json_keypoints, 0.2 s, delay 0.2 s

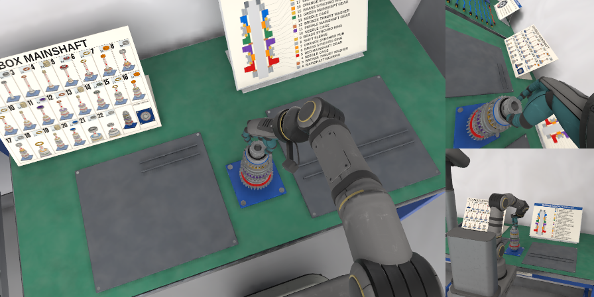R 483 15 203, -2 3 -100, 77 64 0, 19, tips 12 17 104, 12 59 105, 5 38 53. Base. Camera 151 165 983, 41 -9 -91, -31 -95 -5
{"arm": {"points": [485.8, 11.0, 322.6, 468.2, 2.3, 202.7, 497.8, 27.0, 202.7], "thumb": [12.0, 17.5, 104.3], "index": [12.4, 59.5, 105.0], "middle": [5.3, 37.8, 52.8]}, "base": [0.0, 0.0, 0.000]}

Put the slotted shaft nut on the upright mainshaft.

{"arm": {"points": [484.9, 11.3, 322.4, 470.7, 14.1, 202.7, 494.0, 15.7, 202.2], "thumb": [13.1, 27.6, 102.8], "index": [13.5, 50.6, 103.5], "middle": [5.4, 37.8, 52.7]}}
